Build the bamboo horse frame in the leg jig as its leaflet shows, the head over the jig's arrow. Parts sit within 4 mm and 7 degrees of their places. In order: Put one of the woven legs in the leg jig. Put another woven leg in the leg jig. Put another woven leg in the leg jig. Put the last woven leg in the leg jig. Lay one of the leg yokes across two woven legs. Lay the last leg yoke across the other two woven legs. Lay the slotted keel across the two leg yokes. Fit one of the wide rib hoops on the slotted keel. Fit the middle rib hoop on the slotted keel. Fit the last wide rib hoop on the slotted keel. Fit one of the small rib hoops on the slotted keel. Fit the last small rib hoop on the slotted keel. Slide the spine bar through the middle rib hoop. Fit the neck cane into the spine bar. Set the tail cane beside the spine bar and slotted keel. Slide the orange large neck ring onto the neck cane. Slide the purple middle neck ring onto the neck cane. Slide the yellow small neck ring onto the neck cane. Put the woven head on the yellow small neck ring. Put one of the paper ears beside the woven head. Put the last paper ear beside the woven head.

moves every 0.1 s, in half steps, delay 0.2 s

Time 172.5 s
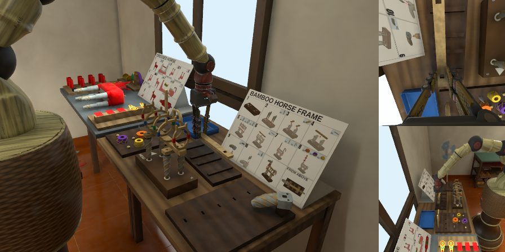C526 R514624506501600501413501452025e448480462

R440400466498496502500
R434406461498496502500
R425414456498496502500
R421420452498496502500
R416426448498496502500
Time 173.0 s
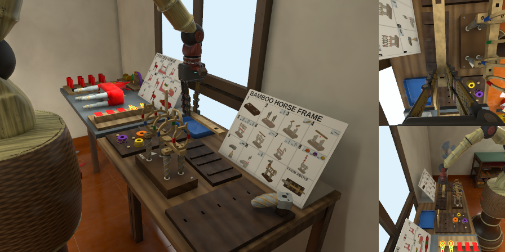C526 R501599498501600500414501449025e431460452

R414432447498496502500
R414440447498496502500
R416448448
R427468455498498504500
R442492466
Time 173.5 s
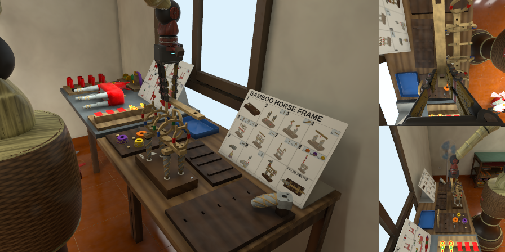C526 R480582486502600500416501446025e411445438

R463514478
R483522488
R493518493500500500500
R498508496
hold
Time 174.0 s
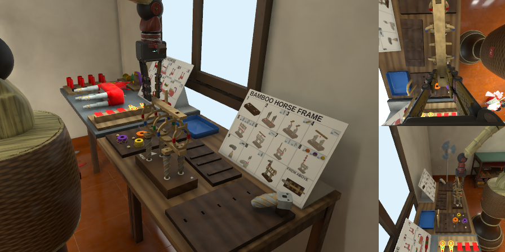C526 R469583480500600499416499446025e407444436

hold
hold
hold
hold
hold
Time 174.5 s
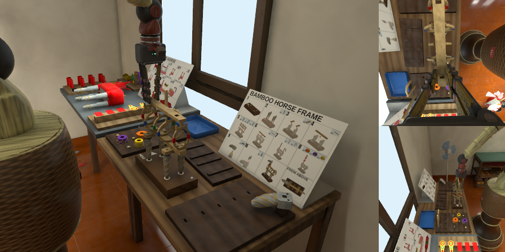C526 R469584480500600500416500446025e406444436

R500498496
R502500498
R504504498
R504504500
R500504498
R498504498
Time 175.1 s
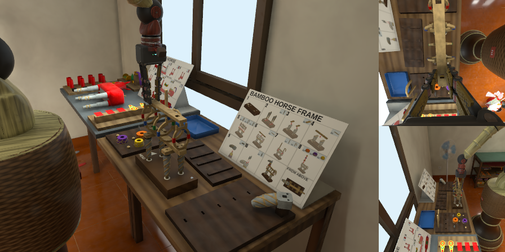C526 R470585480500600500416500446025e407444436

R498506496
R500508496
R500510496
R500510498
R500508498
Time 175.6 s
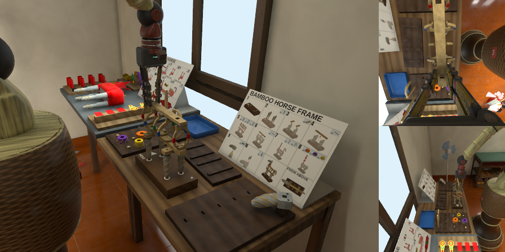C526 R470587480500600500416500446025e409445437

hold
R500496496
hold
hold
R498498498
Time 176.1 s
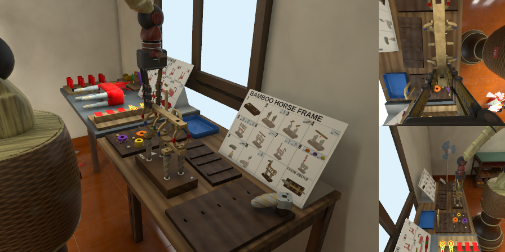C526 R470588480500600500416500446025e409445437

hold
hold
hold
R500498496500500500510
hold
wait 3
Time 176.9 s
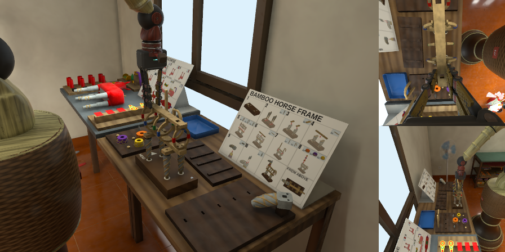C526 R470588480500600500416500446025e409445437

hold
hold
R500486498
R498470500
R500462522
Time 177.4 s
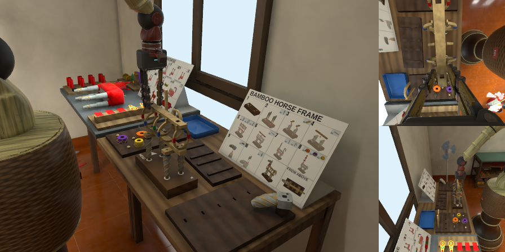C526 R470589480500600500416500446035e409445437

R501466552
R507478584
R509492604
R508502614
R506506614
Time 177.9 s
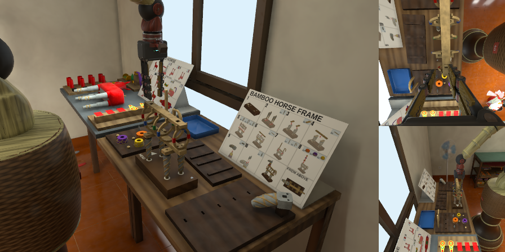C526 R471582493500600499416500446035e410446443

R506508612
R506510612
R506512612
R506512612
R508510614
